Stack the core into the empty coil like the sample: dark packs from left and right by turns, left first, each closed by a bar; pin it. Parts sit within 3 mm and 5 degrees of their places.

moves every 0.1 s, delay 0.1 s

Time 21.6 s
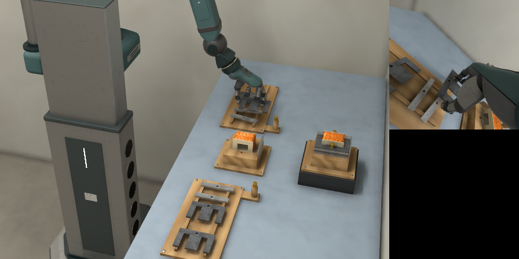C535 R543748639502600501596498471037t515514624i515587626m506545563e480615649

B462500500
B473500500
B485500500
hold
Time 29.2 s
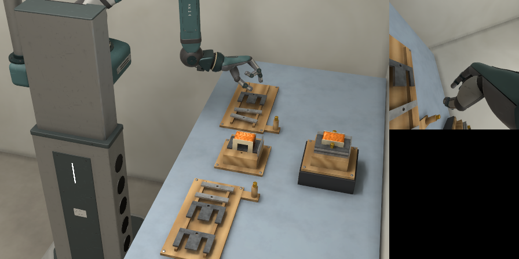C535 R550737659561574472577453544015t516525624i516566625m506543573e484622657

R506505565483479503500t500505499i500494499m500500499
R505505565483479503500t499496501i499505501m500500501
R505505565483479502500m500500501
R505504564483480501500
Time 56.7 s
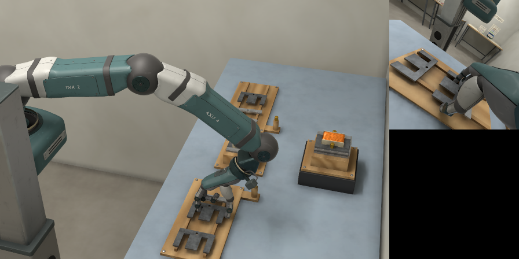C535 R510763530494598483405500530041t515508625i515586625m506543574e468663540

Rt501516499i501482499
Rt501517498i501482498m500500497
Rt501519498i501482498m500500497
Ri502482498m500500497
Rt501519498m500500497
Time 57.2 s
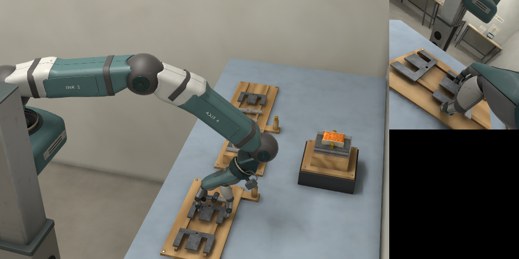C535 R510763530494598483405500530038t515510625i515583626m506543571e468663540

Rm500500497
hold
R500498500i501482498m500500497
R500489501
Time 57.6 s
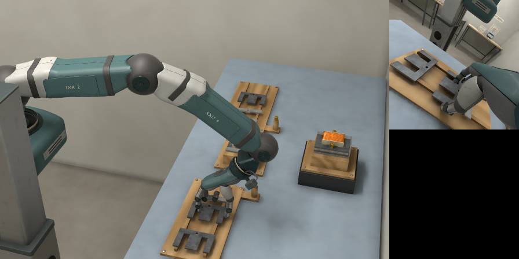C535 R510763530494598483405500530038t515510625i516583626m506543567e468663540

R500478501m500500497
R500464500499501500500
R500457500497504498500
R499465500490512494500t502519498m500501499
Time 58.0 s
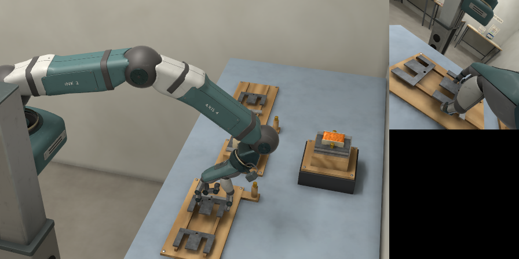C535 R510753530495598482405501531038t515510625i515583626m506543564e465652540

R498480501485520490500
R498492502483525488500
R498497502484527487500
R499499501485528487500
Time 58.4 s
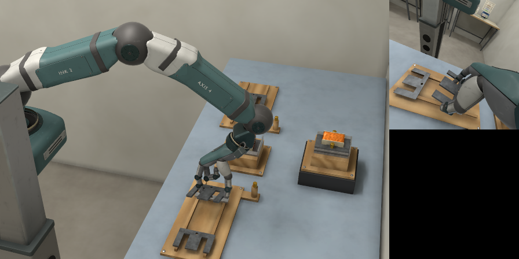C535 R510745530500594466416519551039t515510625i515583626m506544563e462642541

R499500500487529487500
R500500499489529487500
R500500498490529487500
R500499498492530487500
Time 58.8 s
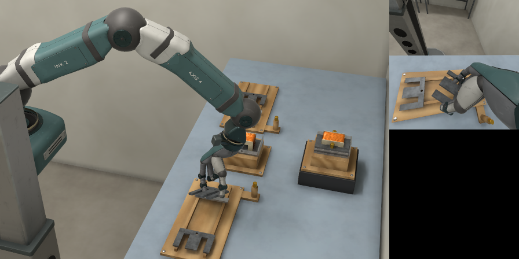C535 R509745530499585447448545573039t515510625i515583626m506544563e458634542

R500499498493530487500
R500499498494530487500
R500499498496531487500
R500499498497531487500
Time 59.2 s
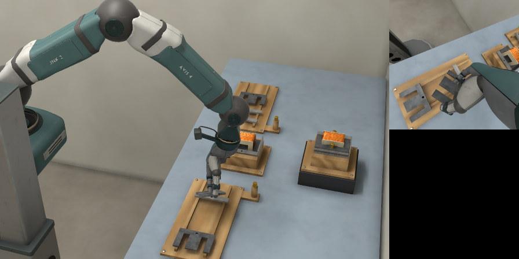C535 R509745529489580441492559580039t516510625i515583626m506544563e454628542

R500499498498531487500
R500498498500531487500
R500498498501531487500
R500498498502531487500
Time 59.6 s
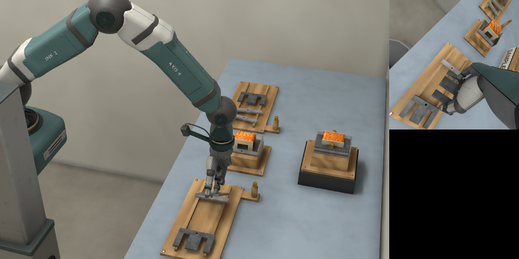C535 R509745529478581446539558571039t516510625i515583626m506544563e450623540

R500498498504531487500
R499498497505531487500
R499498497506531486500
R499498497507530486500
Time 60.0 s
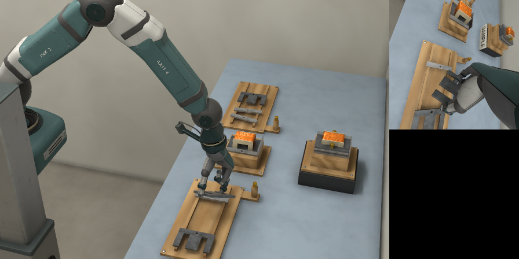C535 R509745528472588461576545547039t516510625i515583626m506544563e446618539

R499498497508529486500
R498498496509529486500
R497498496511529485500
R497498496512528485500
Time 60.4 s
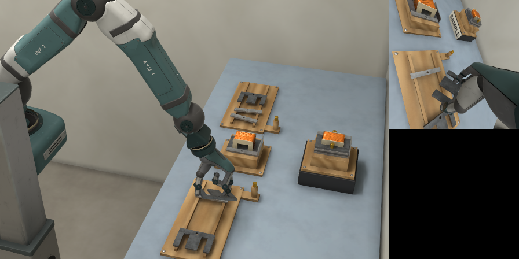C535 R508745527479596482596523513039t516510625i515583626m506544563e442614537

R497498497512527486500
R497499497512523487500
R498499497510519489500
R498499498506511493500
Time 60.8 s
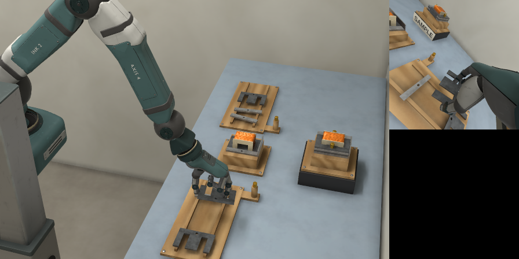C535 R508744527499600506597502474039t516510625i515583626m506544563e440613535

hold
hold
R500500500 B501500500
B508500500
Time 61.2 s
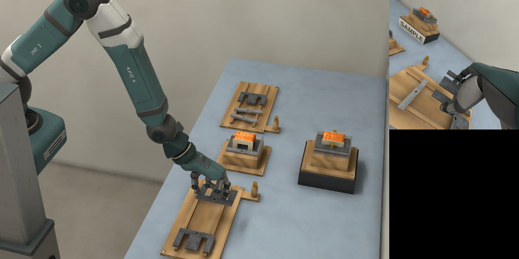C535 R508744527504600509595499468039t516510625i515583626m506544563e440613535

B520500500
B535500500
B548500500
B557500500
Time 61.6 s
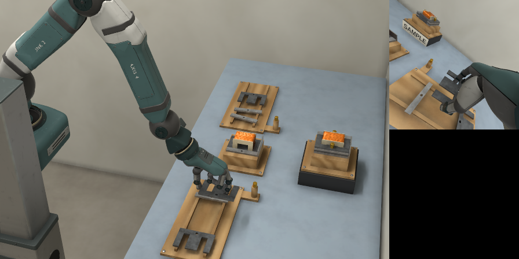C535 R510744533504599509595499468039t516510625i515583626m506544563e443613542

B562500500
B561500501
B558500501
B550500500
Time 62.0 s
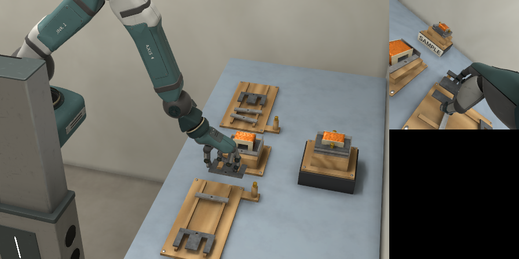C535 R518744557504600509595499468039t516510625i515583626m506544563e450613566

B539500500
B524500500
B510500500
hold
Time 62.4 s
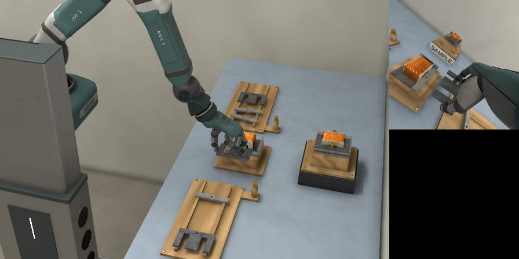C535 R523744574503600509595499468039t516510625i515583626m506544563e455613582

hold
hold
hold
hold
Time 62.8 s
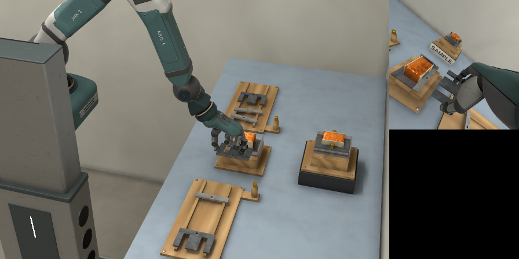C535 R523744574504600509595499468039t516510625i515583626m506544563e455613582

hold
R503508505
R506517510501499500500
R507521512501499500500
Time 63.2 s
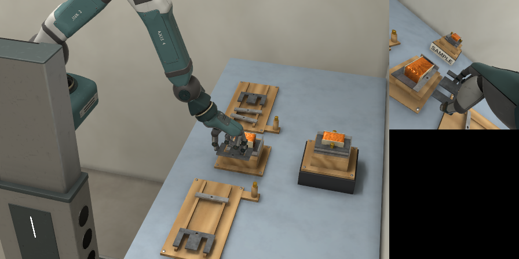C535 R523745574504600509595499468039t516510625i515583626m506544563e456614582

R506517510501499499500
R503511507
R502506504
R501503502
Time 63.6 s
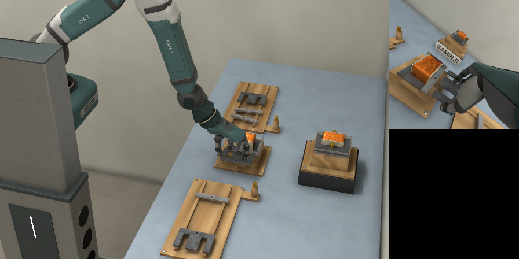C535 R526753578504599511595500470039t516510625i515583626m506544563e462619583

R501501502
R500500501500500500500
hold
hold
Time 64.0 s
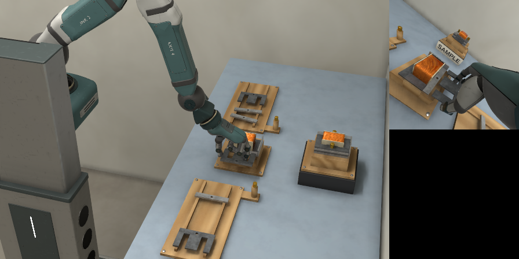C535 R526754579504599511595500470039t516510625i515583626m506544563e463620583

hold
R501499504501500500500
R502499508502501499500
R503500510
R503500510502500499500
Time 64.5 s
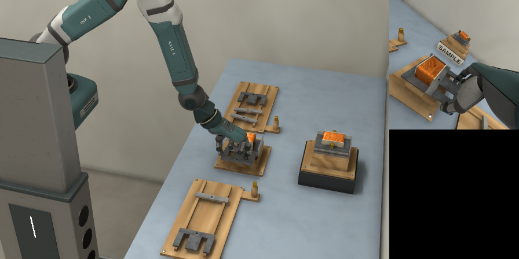C535 R527754581505599513595499469039t516510625i515583626m506544563e463621584

R503499511
R503499511502500499500
R503500511
R503500510502500500500
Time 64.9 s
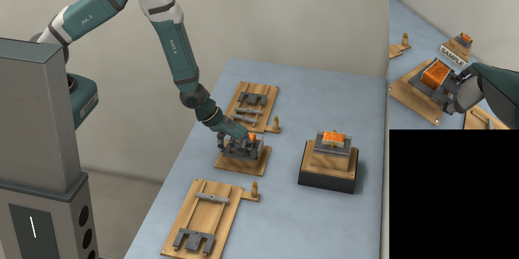C535 R528754586506599515595499469039t516510625i515583626m506544563e464621586

R502500509
R502501508501500499500
R501501505501500499500
R500500503
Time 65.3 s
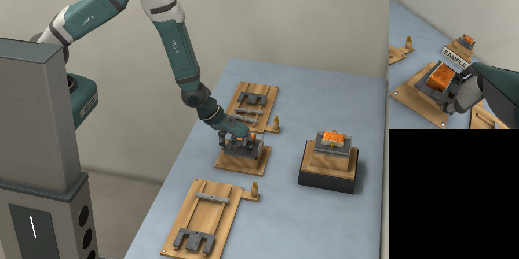C535 R529754589506598517595499469039t516510625i515583626m506544563e465622588

R500500502
hold
hold
hold
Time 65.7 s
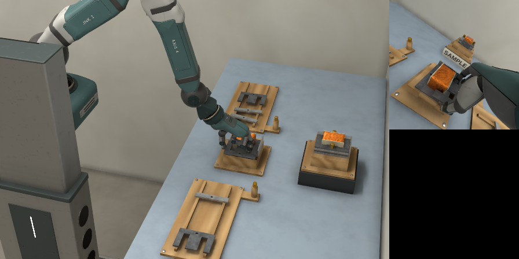C535 R530754589506598517595499469039t516510625i515583626m506544563e465622588

Rt500510499i500491499
R499500501t500501500i500500501
Rt500498500i500502500
R499499500t500497500i500502500
R500492499500500499500
R500485496499499497500
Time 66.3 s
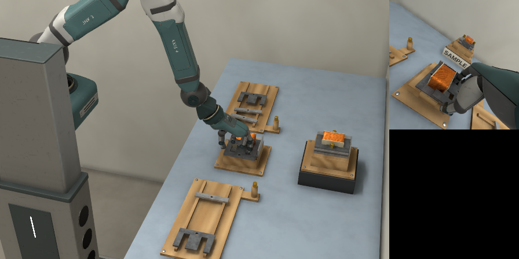C535 R529754589506598517595499469042t516508625i515586626m506544563e464621588

R501484491495497487500m500499503
R503488486491495477500m500500506
R504491483487494472500m500499508
R505493483485495471500m500500506
